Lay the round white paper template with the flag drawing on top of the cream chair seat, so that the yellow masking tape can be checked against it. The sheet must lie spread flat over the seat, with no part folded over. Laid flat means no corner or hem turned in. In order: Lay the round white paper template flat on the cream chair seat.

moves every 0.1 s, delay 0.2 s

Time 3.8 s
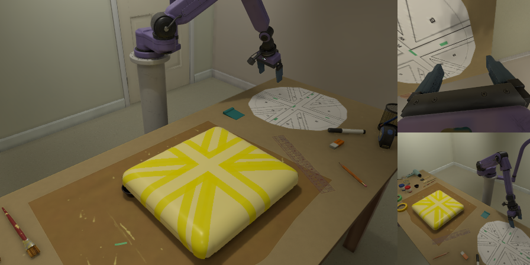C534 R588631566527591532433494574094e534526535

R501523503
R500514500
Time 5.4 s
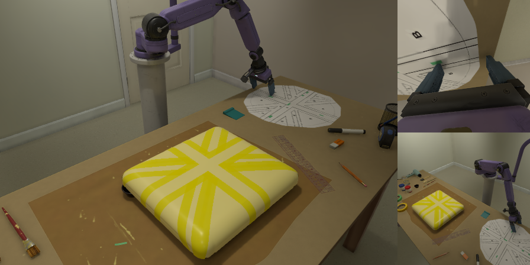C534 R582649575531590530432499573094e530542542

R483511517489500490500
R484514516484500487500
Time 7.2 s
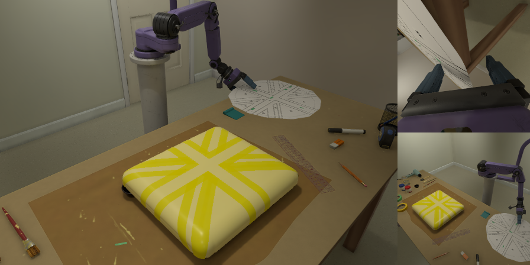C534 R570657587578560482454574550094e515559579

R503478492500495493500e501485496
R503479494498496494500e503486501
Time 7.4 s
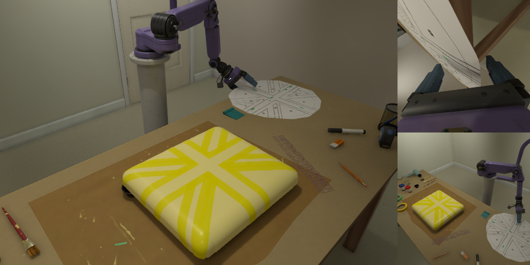C534 R571652585581557486455576548094e514555576

R503478496497498495500e501486502
R503478496496500495500
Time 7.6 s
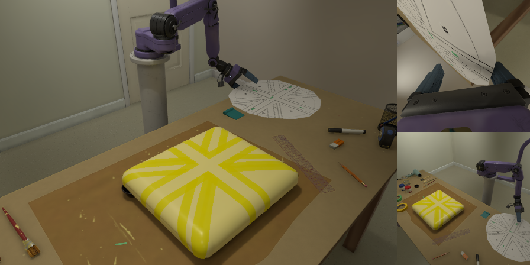C534 R571648583584553488458578546094e514552577

R502483498496500496500
R502488498497500498466
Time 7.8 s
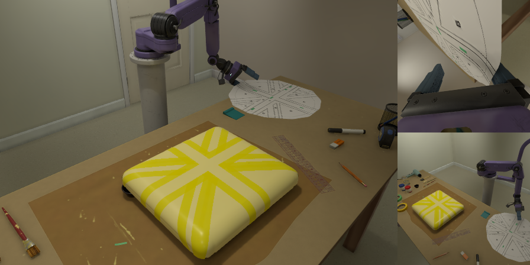C534 R572643583586549487460581543094e514549577

R501491498
R501492498
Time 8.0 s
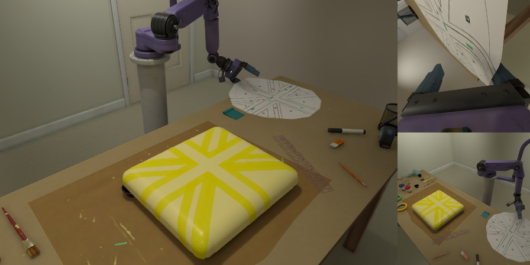C534 R572640582587547486462583541094e514547577

R501495499
R501499499
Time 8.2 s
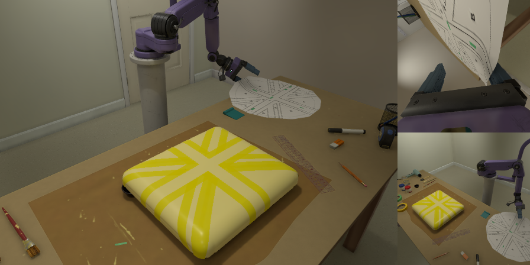C534 R573638582587547486462583541060e514546576

hold
R500500500500500499460
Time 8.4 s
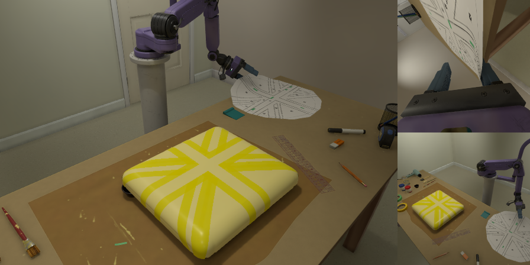C534 R573638582587547486462583541060e514545576

R500500500500500499460
R500500500500500500469
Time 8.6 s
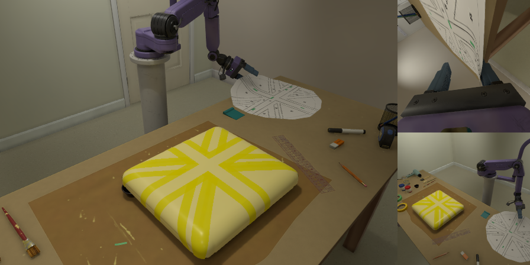C534 R573638582587547486462583541031e514546576

hold
hold
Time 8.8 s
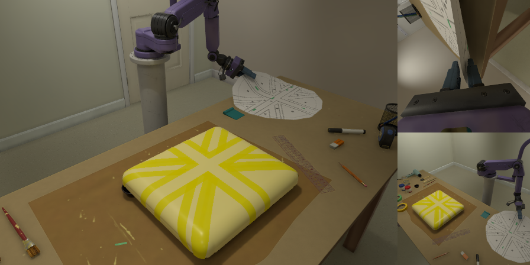C534 R573638582587547486462583541020e514546576

hold
hold
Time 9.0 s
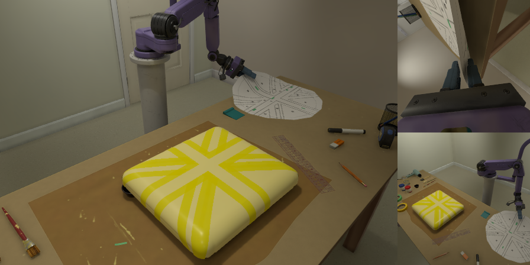C534 R573638582587547486462583541006e514546576

hold
hold
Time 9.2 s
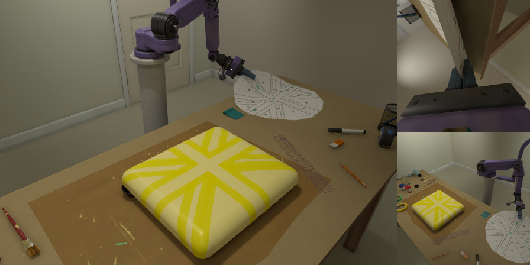C534 R573638582587547486462583541006e514546576

hold
R501493499
R503485497
R505476495
R507467492
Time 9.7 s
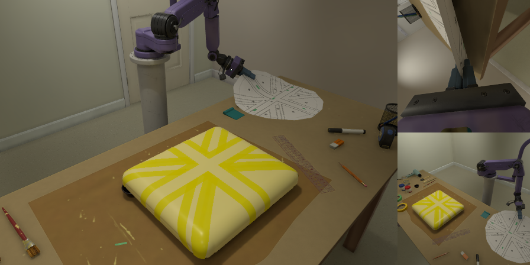C534 R573636581587547486462583541006e514543575

R511458488
R514453485e496461471
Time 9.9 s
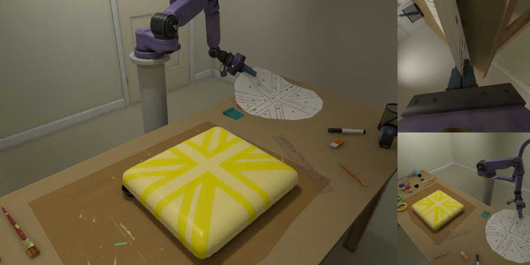C534 R574630580587547486462583541006e514536572

R518452480498500498500e496465468
R522453476497500497500e498469469
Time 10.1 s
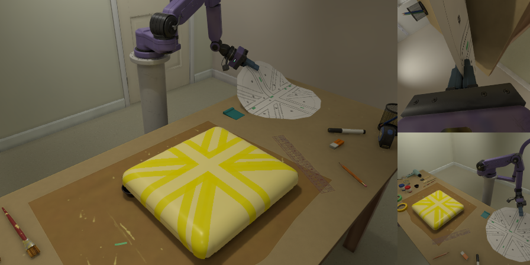C534 R577620577587547486462583541006e513527565

R525454473496500496500e499473469
R526456472496500496500e498476469
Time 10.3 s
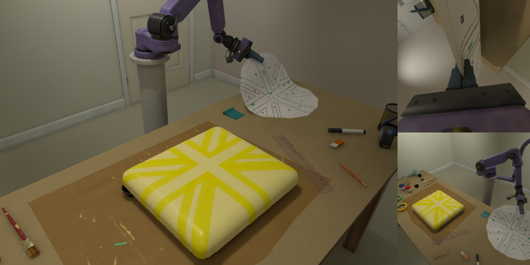C534 R581609572588545485463584540006e513520558

R526458471496500496500e498479470
R526459472497500496500e497482472
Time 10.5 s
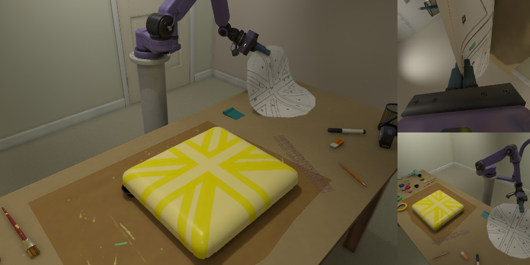C534 R587599566589543484465586537006e513515551

R523464475497501497500e496485476
R518471481497500498500
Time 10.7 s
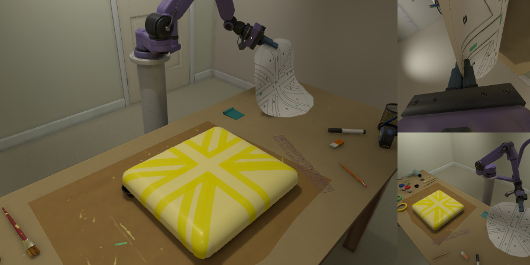C534 R593590560590540483468588535006e512510545

R513478486498500498500
R509485490499500498500
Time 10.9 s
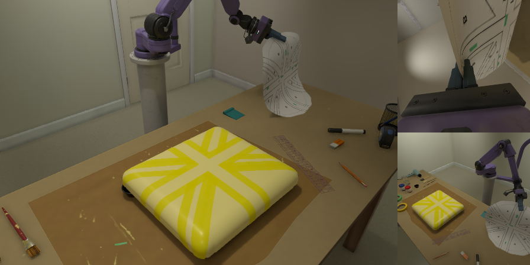C534 R597583555591538482469589533006e511508541

R504493495
R501498499
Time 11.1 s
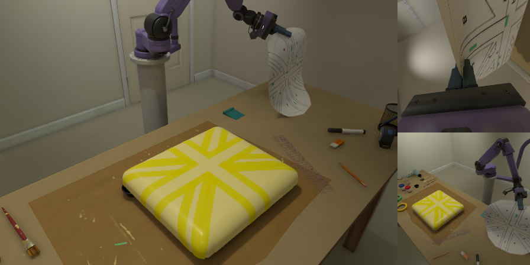C534 R600578552591536481471590532006e511506539

hold
hold
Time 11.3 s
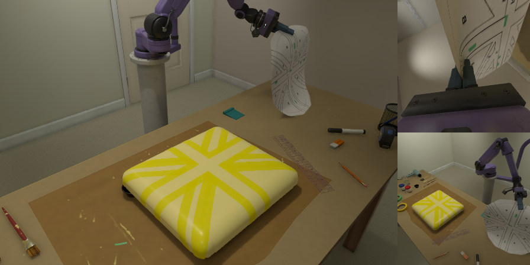C534 R601577551591536481471590532006e510506538

hold
hold
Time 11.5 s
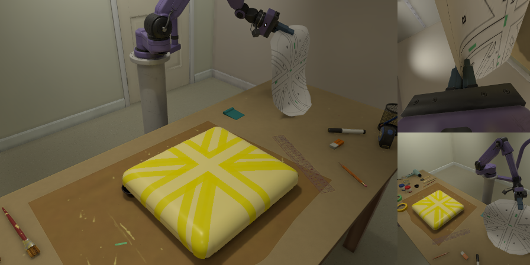C534 R601577551591536481471590532006e510506538

R500495493499500499500
R499489484498500498500
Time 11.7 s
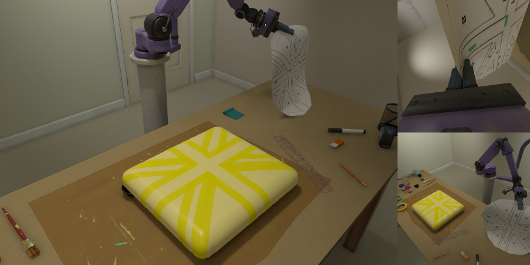C534 R601577551591536481471590532006e511506538

R499482473498500498500
R499475464497500497500
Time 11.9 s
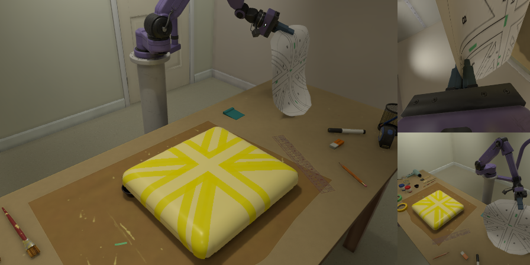C534 R601576549592535481472591531006e509505536

R498468455496500496500
R497464448495500496500
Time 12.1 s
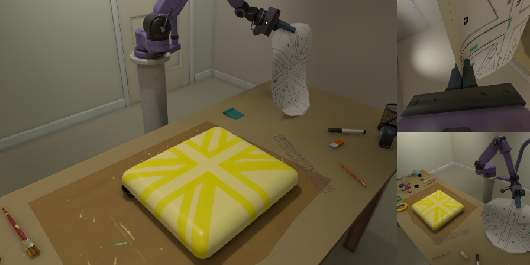C534 R600571543592533481473592529006e506502531

R496463444495501495500
R495464443495501495500
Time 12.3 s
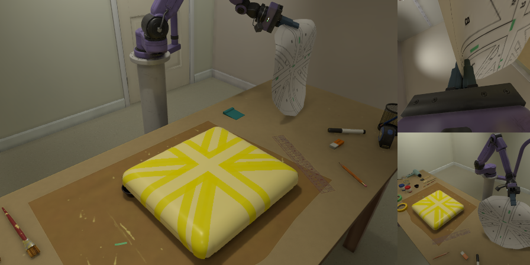C534 R600564532593529480476594526006e501499524

R492467441495500495500
R489471439495500496500
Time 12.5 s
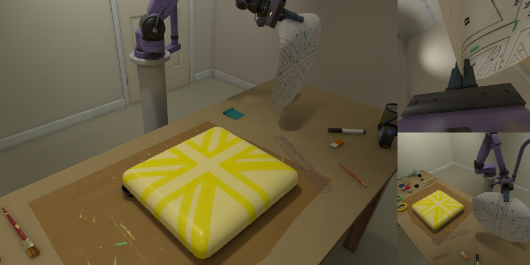C534 R599556520594525478480595523006e495496518

R487476438496500497500
R485479438497501497500e481492481
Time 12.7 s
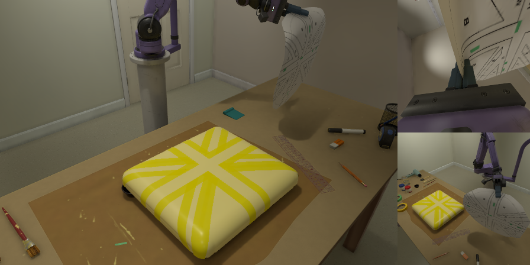C534 R597549506595521477483597519006e489494512

R482483438e483492484
R480488439499501499500e485495485
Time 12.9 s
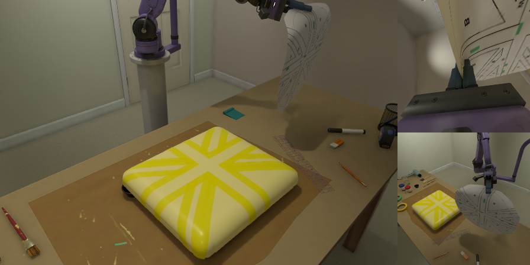C534 R594544492595519477485597516006e484493508

R477492437499502499500e488498485
R475495438e491499485
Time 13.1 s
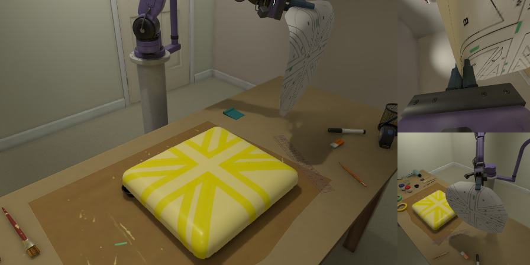C534 R590540479595518476486598516006e481491504

R475497439500501500500e494500484
R475498438e497502481
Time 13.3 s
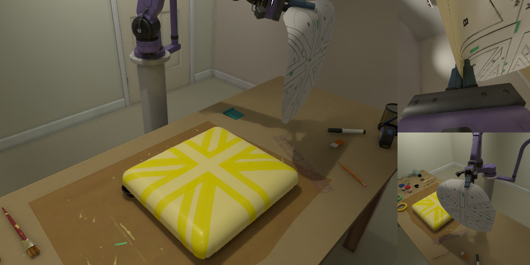C534 R585539465595517474487598515006e479491501

R474498438500502500500e498504478
R473498438e499506476
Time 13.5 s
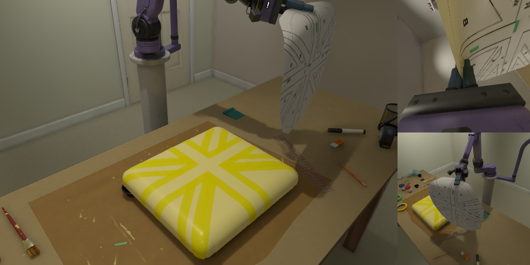C534 R579538451595517474487598516006e478492497

R474498438e501507474
R474499439500501500500e501510470
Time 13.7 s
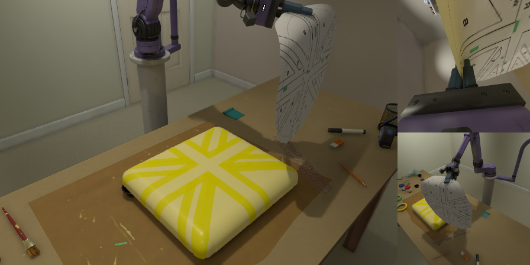C534 R573538438595517473487598516006e478493491

R474498439500502500500e500512468
R474498438e498515466
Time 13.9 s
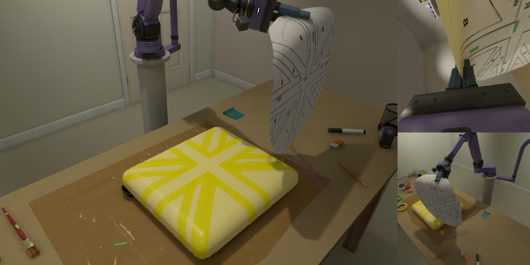C534 R568537424595517473487598516006e478495485

R474498438e499519464
R472499438500502500500
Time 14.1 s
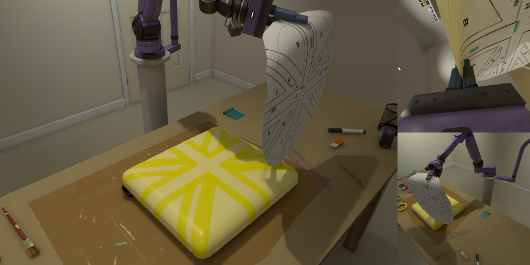C534 R562537410594517472487598516006e478498477

R469505444
R463513452500502500500
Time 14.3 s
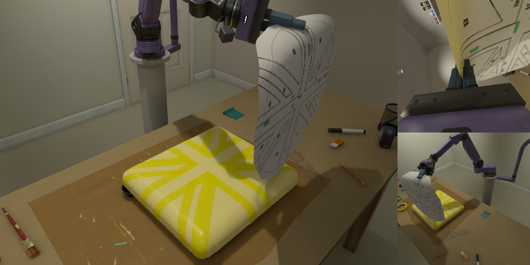C534 R556537397594518471487598517006e477503469

R460526479e486511483
R459539507501501501500
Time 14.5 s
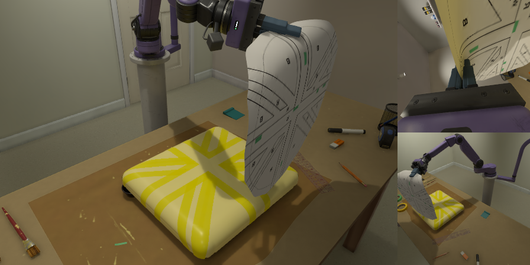C534 R549539385594518470487598517006e474509461

R464544527
R466544536502500502500e489490509
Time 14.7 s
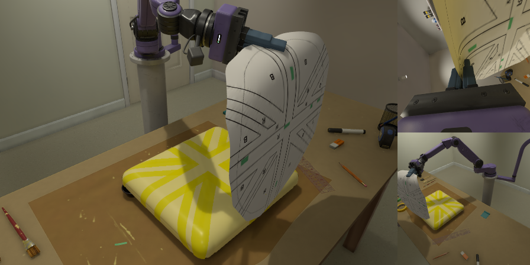C534 R539546382593518469487598517006e471509460

R469545540
R472546542502499502500
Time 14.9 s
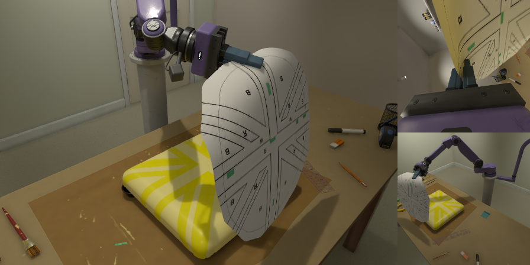C534 R531555388593519469486597519006e468507462

R471546540502499502500
R471548539503499503500
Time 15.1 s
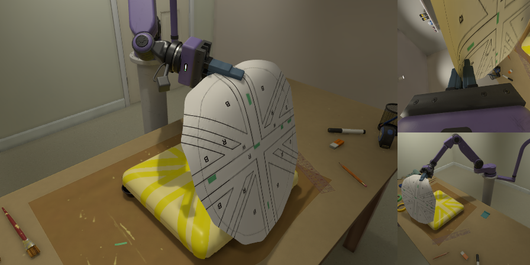C534 R524565397593521469485597520006e465506463

R471549539
R471549538502500502500
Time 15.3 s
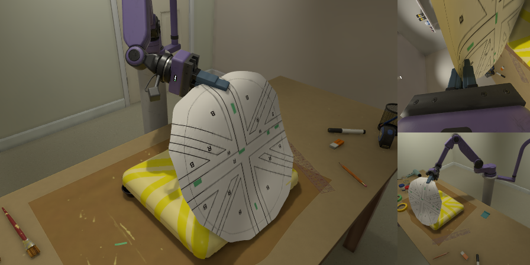C534 R518575406593523470484596522006e462507461

R472550537503500502500
R474550536503499503500
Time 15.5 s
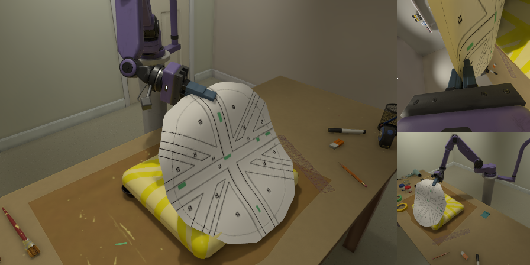C534 R511586414592524470482596523006e458511457

R477546532
R479542527
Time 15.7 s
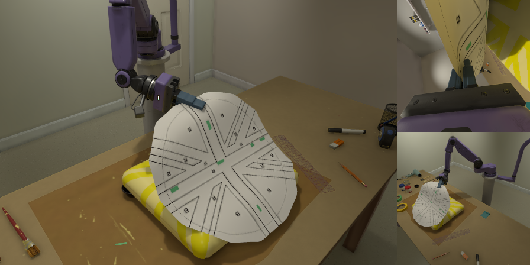C534 R505597422592526470481595526006e452518451

R482538524e475538487
R484535521499500499500e475539492
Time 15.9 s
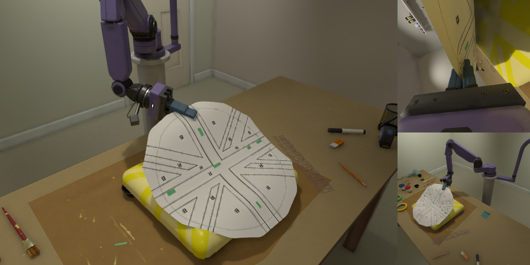C534 R500607429592527471480594526006e447526446

R486535520498500498500
R486532518497500498500
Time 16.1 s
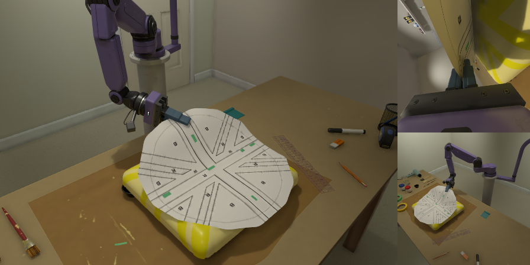C534 R497615434592527471480595526006e441535445

R489526514e479531501
R493518510499500500500
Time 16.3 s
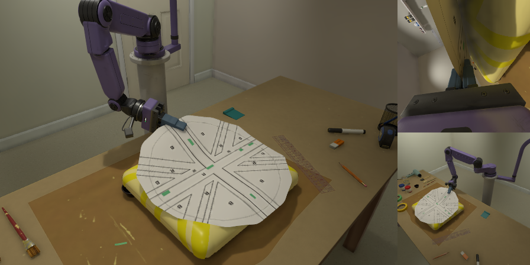C534 R493622438592524470483596524006e435544443

R497509505
R498503501
